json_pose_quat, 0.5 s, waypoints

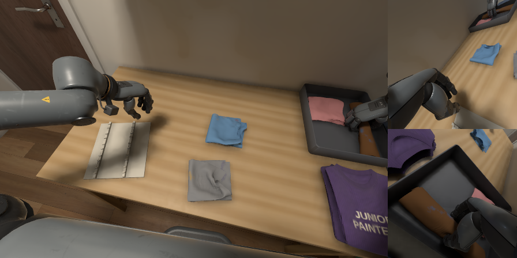R 600 -576 31, 8 -46 -88, 10 88 -46, 31, tips 16 21 124, 25 69 125, 6 70 125, -14 68 121. L 465 226 146, 1 0 -100, -86 50 -1, 18, tips 17 -30 123, 25 -63 124, 6 -64 124, -14 -64 121. Base. Head 8 55. Camera 121 10 580, 57 8 -82, 14 -99 0
{"right": {"position": [0.600, -0.576, 0.031], "rotation": [0.054, 0.041, 0.969, -0.237], "gripper": 0.031, "thumb": [0.016, 0.021, 0.124], "index": [0.025, 0.069, 0.125], "middle": [0.006, 0.070, 0.125], "ring": [-0.014, 0.068, 0.121]}, "left": {"position": [0.465, 0.226, 0.146], "rotation": [0.005, -0.498, 0.867, -0.004], "gripper": 0.018, "thumb": [0.017, -0.030, 0.123], "index": [0.025, -0.063, 0.124], "middle": [0.006, -0.064, 0.124], "ring": [-0.014, -0.064, 0.121]}, "base": [0.000, 0.000, 0.000], "head": [0.139, 0.961]}

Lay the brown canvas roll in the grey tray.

{"right": {"position": [0.600, -0.572, 0.032], "rotation": [0.055, 0.042, 0.969, -0.236], "gripper": 0.048, "thumb": [0.017, 0.016, 0.123], "index": [0.027, 0.081, 0.124], "middle": [0.006, 0.078, 0.125], "ring": [-0.016, 0.077, 0.121]}, "left": {"thumb": [0.017, -0.029, 0.123], "index": [0.025, -0.064, 0.124]}, "base": [0.000, 0.000, -0.001]}
